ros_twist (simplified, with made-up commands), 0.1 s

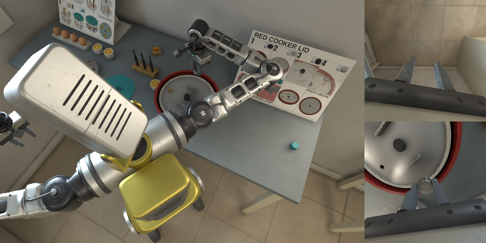R 301 -399 182, 0 0 -100, 100 4 0, 31. L 394 331 175, 0 0 -100, -29 96 0, 41. Base. Camera -226 -6 957, 40 -23 -89, -54 -84 -3

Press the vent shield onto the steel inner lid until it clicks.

right_twist: {linear: {x: -0.007, y: 0.001, z: 0.000}, angular: {x: 0.00, y: 0.00, z: 0.00}}
right_gripper: {position: 0.000}
left_twist: {linear: {x: 0.006, y: -0.006, z: -0.002}, angular: {x: 0.00, y: 0.00, z: 0.00}}
left_gripper: {position: 0.041}
cmd_vel: {linear: {x: 0.008, y: 0.000}, angular: {z: 0.04}}
